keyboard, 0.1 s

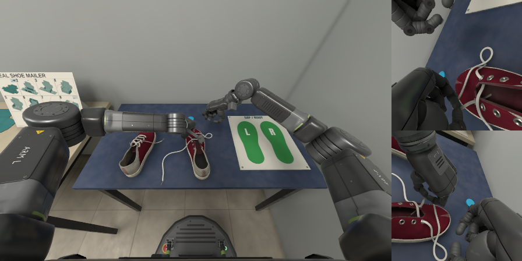R 80 451 444, -4 100 -8, -88 0 48, 3, tips 17 34 106, 18 60 108, 6 43 74, -10 40 66, -21 39 60. L -45 522 420, -20 98 10, -49 0 -87, 0, tips 18 -38 107, 20 -52 108, 7 -44 65, -10 -42 57, -22 -41 52. Base. Head 0 46. Camera 602, 0 76 65, 100 0 0

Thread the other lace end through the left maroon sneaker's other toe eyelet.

L> d1 s1 i1 q1 j1
